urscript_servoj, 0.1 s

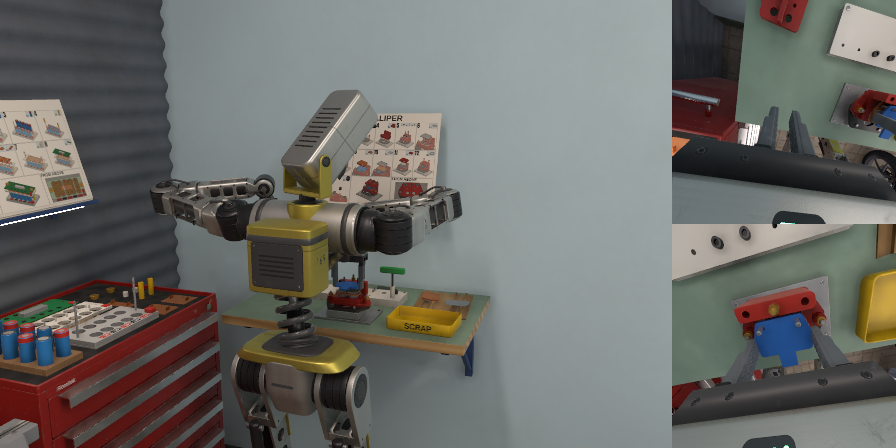R joints 95 13 -98 112 -89 82 -83, 320 14 99, 0 0 -100, 3 -100 0, 71. L joints 117 78 -102 141 -83 91 -114, 300 263 182, 14 1 -99, 4 -100 0, 17. Torso joints 474. Base. Camera -1371 -723 651, 89 41 -20, 41 -91 -1
servoj([1.6536, 0.2303, -1.7157, 1.9616, -1.5449, 1.4232, -1.4496]) # right
rq_move(91) # right
servoj([2.0398, 1.3566, -1.7852, 2.4648, -1.4494, 1.5923, -1.9963]) # left
rq_move(216) # left
set_torso([0.474])
set_base([0.000, 0.000, 0.0000])

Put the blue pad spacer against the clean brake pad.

servoj([1.6436, 0.2288, -1.7260, 1.9591, -1.5575, 1.4149, -1.4536]) # right
rq_move(114) # right
set_base([0.000, 0.000, 0.0001])
